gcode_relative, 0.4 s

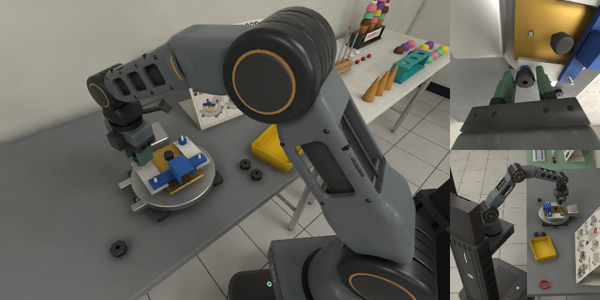R 483 -312 101, 0 0 -100, -78 62 0, 39. Base. Camera 311 108 529, -8 -70 -71, -100 9 2

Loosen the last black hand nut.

G91 G1 X0.0 Y0.0 Z0.0 A-0.1 B-0.1 C-51.2 S39.4
